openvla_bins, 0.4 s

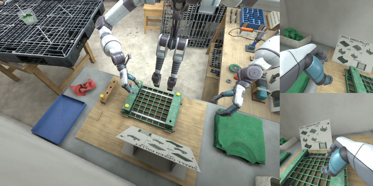R -22 -28 928, 72 56 40, -37 80 -47, 23, tips 21 28 153, 22 88 155, 8 54 93. L 469 81 789, -67 45 59, -10 -85 52, 60, tips 21 -18 153, 30 -98 155, 6 -99 155. Base. Camera 1726, -5 -53 -85

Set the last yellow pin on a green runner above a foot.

52 129 134 127 137 144 49 128 128 128 128 128 128 128 128 128 128 128 128 128 128 128 130 128 128 128 128 128 128 128 128 128 128 128 128
